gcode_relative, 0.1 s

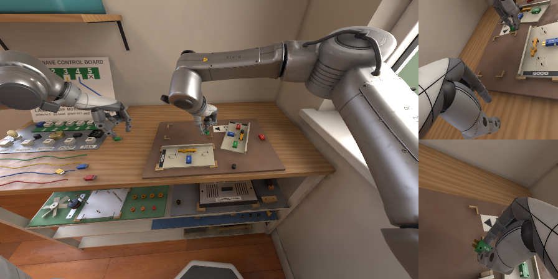R 585 57 70, 1 0 -100, 89 -45 1, 3, tips 16 37 134, 17 66 135, 7 47 73, -11 45 64. L 494 339 119, 0 0 -100, -78 63 0, 15, tips 15 -28 134, 16 -73 135, 7 -47 80, -11 -43 71. Camera 139 9 416, 75 5 -66, 7 -100 0

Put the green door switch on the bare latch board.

T1 G91 G1 X-20.1 Y-1.9 Z-0.9 A0.0 B-0.3 C8.5 S0.0
T1 M100 (middle) 0.0 0.1 -1.7
T1 M100 (ring) 0.0 0.9 -1.9
T2 G91 G1 X0.0 Y-0.1 Z0.0 A0.0 B0.0 C0.0 S14.6
